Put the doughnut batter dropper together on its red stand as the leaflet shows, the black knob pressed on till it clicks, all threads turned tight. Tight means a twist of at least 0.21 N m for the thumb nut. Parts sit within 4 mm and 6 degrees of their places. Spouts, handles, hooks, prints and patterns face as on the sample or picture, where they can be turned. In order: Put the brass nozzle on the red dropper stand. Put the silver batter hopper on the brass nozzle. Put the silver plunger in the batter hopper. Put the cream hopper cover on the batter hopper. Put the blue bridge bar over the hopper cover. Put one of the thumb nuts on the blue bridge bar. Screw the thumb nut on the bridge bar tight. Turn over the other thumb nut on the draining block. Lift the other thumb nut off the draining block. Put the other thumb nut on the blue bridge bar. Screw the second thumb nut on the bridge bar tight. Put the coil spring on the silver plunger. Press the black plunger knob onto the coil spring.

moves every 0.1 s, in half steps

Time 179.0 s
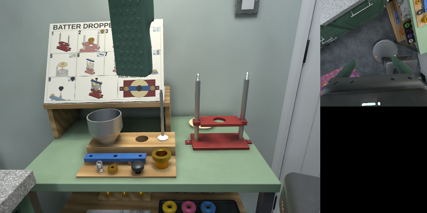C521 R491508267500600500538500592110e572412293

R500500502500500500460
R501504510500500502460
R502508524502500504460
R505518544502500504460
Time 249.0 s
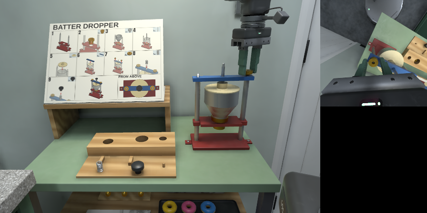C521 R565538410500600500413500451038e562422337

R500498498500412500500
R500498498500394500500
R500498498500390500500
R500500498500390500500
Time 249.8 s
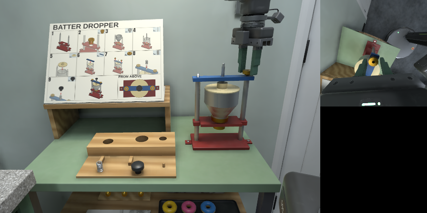C521 R565538410500600500551500414038e562422337

R500500498498392500500
R500498498498392500500
R500498498500390502500
R500498498500390502500
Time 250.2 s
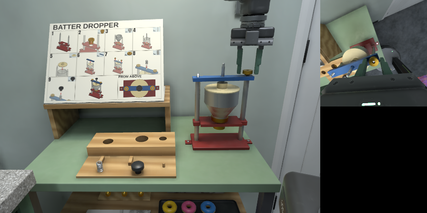C521 R565538410500600500595499469038e562422338

R500498498500392500500
R500500498500392500500
R500500498500392500500
R500500498500390500500
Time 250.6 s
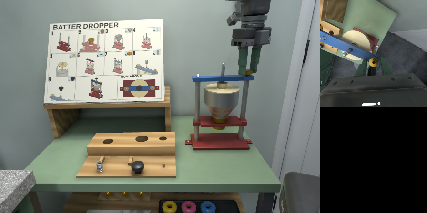C521 R565538410500600500587500549038e562422338

R498498498500390500500
R498498498500392500500
R500498498500392500500
R500498498500390502500
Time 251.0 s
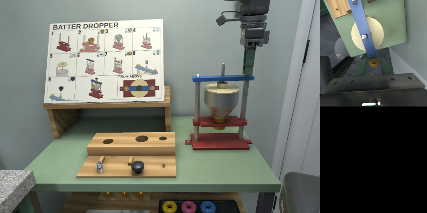C521 R565538410500600500523500597038e562422338

R500498498500390502500
R500500498500392500500
R500500496500392500500
R500500496500390500500
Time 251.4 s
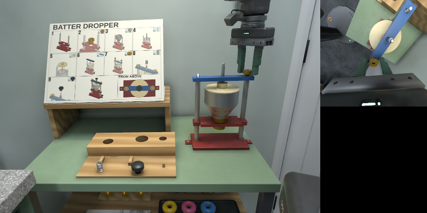C521 R565538410500600499435501576038e562422338

R500498498502394500483
R500498498500414502500
R500498498500440500500
R500500498500468500500
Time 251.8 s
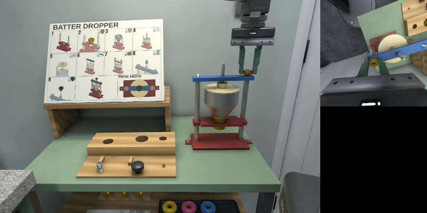C521 R565538410500600499403500526027e562422337

hold
hold
R500500498500500500490
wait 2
R500500498500546500500
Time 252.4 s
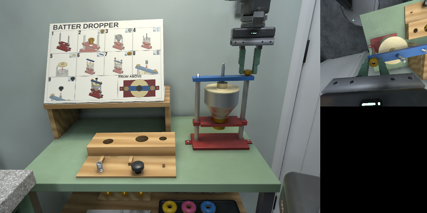C521 R565538410500600499401500517027e562422338

R500500498500592500500
R500500498500608500500
R500500498500610498500
R500500498500610498500
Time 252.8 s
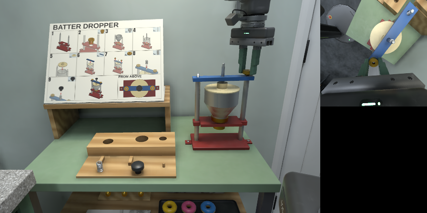C521 R565538410500600500449500586027e562422338

R500500498500608498500
R502500498500608498500
R502500496500610498500
R502500496500610500500
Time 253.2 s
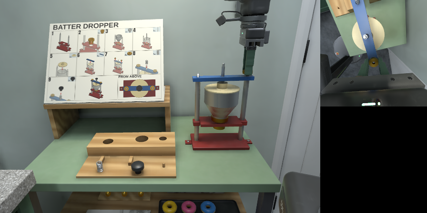C521 R565538411500600500528500596027e562422338

R502500496500608500500
R502500496500608498500
R500500494500610498500
R500500494500610500500
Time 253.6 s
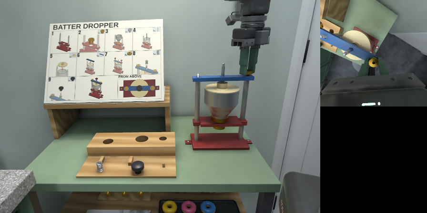C521 R565538411500600500585500553027e562422338

R500500494500610500500
R500500494498610500500
R500500494498608500500
R498500494498608500500
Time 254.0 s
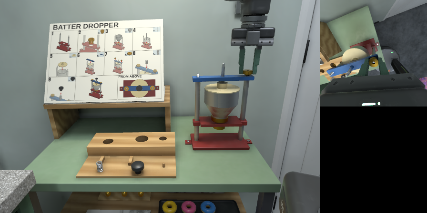C521 R566538411500600500593500464027e562422338

R498500494498610500500
R498500494500610500500
R498500494500608500500
R496500494498608500500
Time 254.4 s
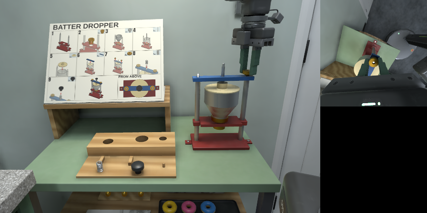C521 R566538411500600500536500407027e562422337

R496500496498610500500
R496500496500610500500
R496500496500608500500
R496500496500608500500
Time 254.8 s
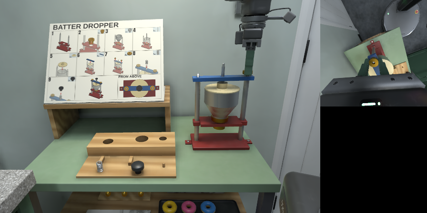C521 R566538410500600500455500410027e562422337

R496500498500606500511
R496500498500586500500
R496500498500562500500
R498500498500532500500
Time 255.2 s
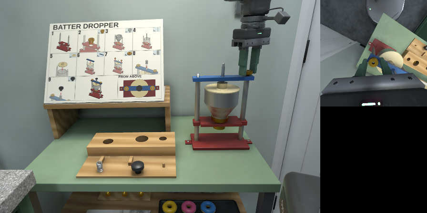C521 R565539410500600500414500449038e562422338

R498498498500502500500
R500498498500456500500
R500498498500412500500
R500498498500394500500
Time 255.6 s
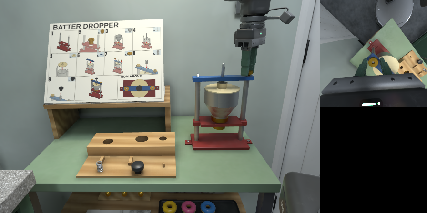C521 R565538410500600500443500418038e562422338

R500498498500392500500
R500500498500392502500
R500500498500390502500
R500498498500390500500
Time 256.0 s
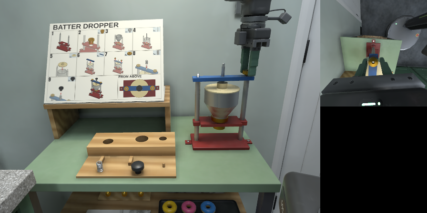C521 R565539410500600500511500401038e562422338

R498498498500392500500
R498500498500392500500
R500500498500390500500
R500498498500390500500
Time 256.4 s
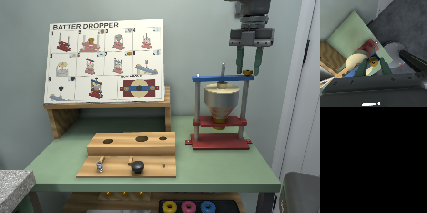C521 R565539410500600500587500450038e562422338

R500498498500392500500
R500498498500392500500
R500498498500390500500
R500500498500390500500
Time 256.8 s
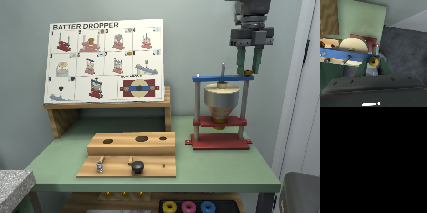C521 R565538410500600500595500530038e562422338

R500500498500392500500
R500498498500392500500
R500498498500390500500
R500498498500390500500
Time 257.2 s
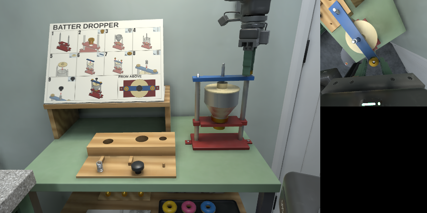C521 R565538410500600500542500591038e562422338

R498500498500392500500
R498500498500392500500
R500498498500390500500
R500498498500390500500
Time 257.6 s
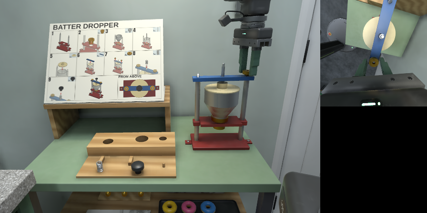C521 R565538410500600500461500592038e562422338

R500498498500392500500
R500500498500392500500
R500500498500394500483
R500498498500414500500
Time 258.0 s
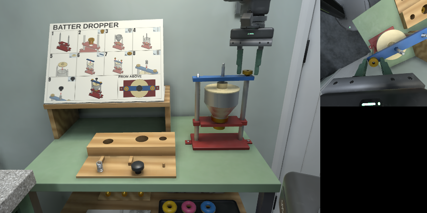C521 R565539410501600500407501537038e562422338

R500498498500440502500
R500498498500468502500
R500500498500488500500
hold
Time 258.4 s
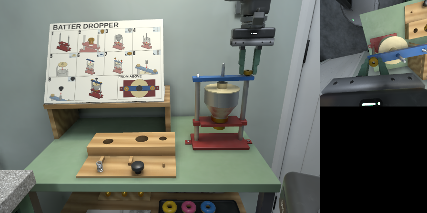C521 R565538410500600500401500516026e562422338

hold
R498500498500502500492
hold
hold
R500500498500546500500
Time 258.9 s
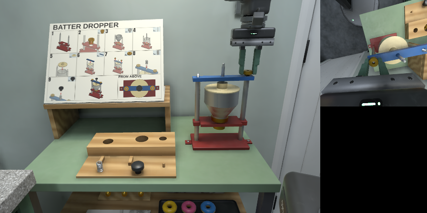C521 R565538410500600500402500521026e562422338

R500500498500592500500
R500500498500608498500
R500500498500608498500
R500500498500608498500
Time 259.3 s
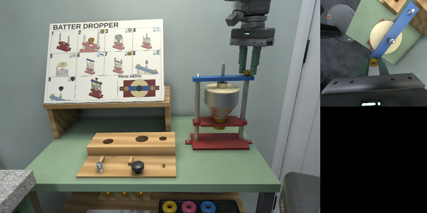C521 R565538410500600500448500585026e562422338

R500500496500610500500
R500500496500610500500
R500500496500610500500
R500500496500608500500
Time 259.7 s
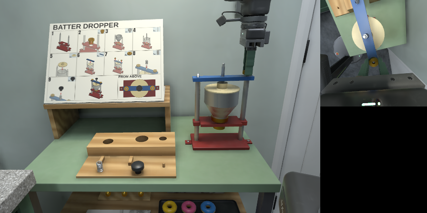C521 R565538410500600500518500598026e562422338

R500500496500608500500
R500500496500610500500
R500500496500610500500
R500500496498610500500
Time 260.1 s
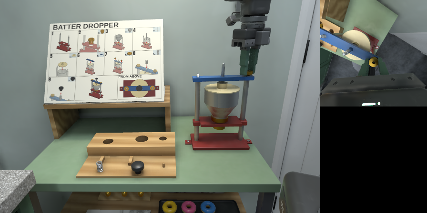C521 R565539411500600500590500544026e562422338

R500500496498608500500
R500500496500608500500
R500500496500610500500
R498500496500610500500
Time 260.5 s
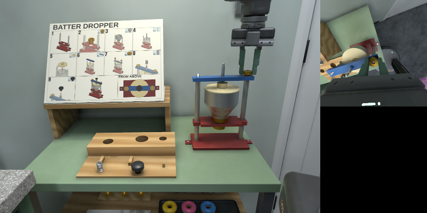C521 R565539411500600500593500463026e562422338

R498500496498610500500
R498500496498608500500
R498500496500608500500
R498500496500610498500
